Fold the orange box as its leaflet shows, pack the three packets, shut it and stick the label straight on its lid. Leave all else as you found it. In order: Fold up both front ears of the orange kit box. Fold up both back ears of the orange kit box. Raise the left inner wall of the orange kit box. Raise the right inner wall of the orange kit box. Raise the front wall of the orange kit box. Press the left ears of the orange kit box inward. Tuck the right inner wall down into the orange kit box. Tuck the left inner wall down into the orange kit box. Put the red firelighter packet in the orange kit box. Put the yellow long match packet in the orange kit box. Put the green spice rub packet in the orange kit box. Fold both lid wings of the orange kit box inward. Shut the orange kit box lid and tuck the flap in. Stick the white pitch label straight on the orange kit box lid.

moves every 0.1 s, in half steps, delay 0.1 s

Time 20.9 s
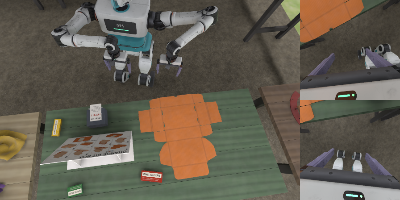C570 R453733389500600500401500516128e381676407 L535741389500600500401500516128e590667440

hold
R500496500 L500496500
R500482500e500482500 L500482500e500482500
R500466500e500464500 L500466500e500464500
R500454500e500454500 L500454500e500454500
R500448500e501452502 L500448500e498454501
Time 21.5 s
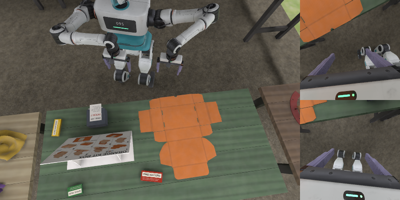C570 R453728389500600500401500516128e381672407 L535736389500600500401500516128e590663440

R500452500e501456502 L500452500e498458501
R500460500e500462500 L500460500e500462500
R500464500e499464498 L500464500e500462500
R500464500e500462500 L500464500e500462500
R500468500e499466498 L500468500e500464500
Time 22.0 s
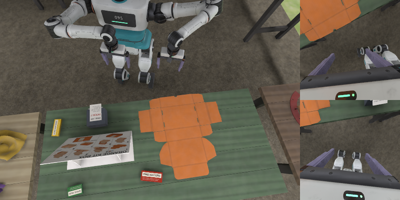C570 R453716389500600500401500516128e381660407 L535724389500600500401500516128e590652441

R500478500e499472498 L500478500e502470499
hold
hold
hold
hold
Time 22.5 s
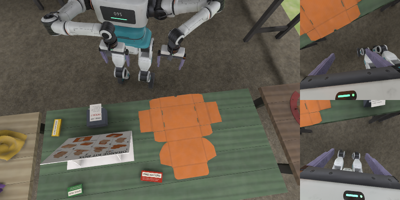C570 R453712389500600500401500516128e381655407 L535720389500600500401500516128e590646440

hold
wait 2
L503498500500498500500
L504498502500494503500
L506498501499492506500e509514511
L506496501499492506500
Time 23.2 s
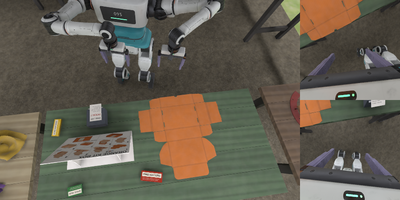C570 R453712389500600500401500516128e381654407 L536720389499600500401499514128e590647441

L506496501499490506500
L504498502501488507500e510522515
L503496503500488510500
L500496503500488510500e511530514
L497498503500488510500
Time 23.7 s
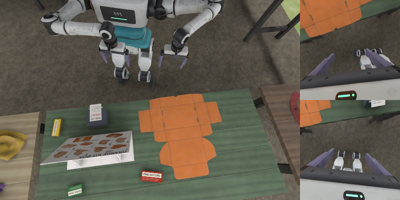C570 R453712389500600500401500516128e381654407 L537719389492600499400492504128e593654445

L494498502502488512500
L488498502503490513500e508542504
L484498500503492513500e506542498
L479498499504494515500e505548491
L473496499504496515500e502548483
